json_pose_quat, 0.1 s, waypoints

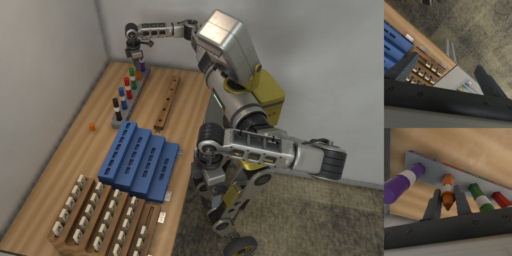R 310 -589 115, 0 0 -100, -4 100 0, 25. L 290 342 361, 0 0 -100, 0 100 0, 110. Base. Camera 498 795 1159, -22 -63 -74, -94 33 0
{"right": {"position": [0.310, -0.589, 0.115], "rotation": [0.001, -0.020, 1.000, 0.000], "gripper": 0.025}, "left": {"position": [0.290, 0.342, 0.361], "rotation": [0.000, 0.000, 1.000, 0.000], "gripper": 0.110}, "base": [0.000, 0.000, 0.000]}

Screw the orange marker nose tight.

{"right": {"position": [0.310, -0.589, 0.116], "rotation": [0.001, -0.022, 1.000, 0.000], "gripper": 0.037}}
